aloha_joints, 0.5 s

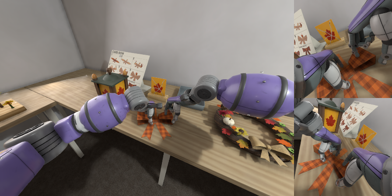R joints 127 50 -98 105 80 -50 41, 560 -113 52, -15 17 -97, 92 38 -8, 33, tips 15 14 125, 15 79 125, 6 44 74, -10 40 66. L joints 99 23 -68 98 42 -75 60, 585 -29 17, -4 -17 -98, -98 20 0, 32, tips 15 -14 124, 15 -79 125, 6 -44 74, -10 -40 66. Torso joints 304. Base. Camera 206 0 403, 83 0 -56, 0 -100 0
[1.720, 0.402, -1.187, 1.704, 0.731, -1.309, 1.044, 0.34, 0.015, -0.014, 0.124, 0.015, -0.079, 0.125, 0.006, -0.044, 0.074, -0.010, -0.040, 0.066, 2.222, 0.881, -1.715, 1.829, 1.397, -0.881, 0.714, 0.34, 0.015, 0.014, 0.125, 0.015, 0.079, 0.125, 0.006, 0.044, 0.074, -0.010, 0.040, 0.066, 0.304, 0.000, 0.000, 0.000]

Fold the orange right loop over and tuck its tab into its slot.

[1.713, 0.404, -1.192, 1.703, 0.720, -1.300, 1.045, 0.31, 0.014, -0.017, 0.124, 0.015, -0.079, 0.125, 0.006, -0.044, 0.075, -0.010, -0.040, 0.066, 2.218, 0.878, -1.713, 1.823, 1.398, -0.881, 0.711, 0.34, 0.015, 0.014, 0.125, 0.015, 0.079, 0.126, 0.006, 0.044, 0.075, -0.010, 0.040, 0.066, 0.304, 0.000, 0.000, 0.000]
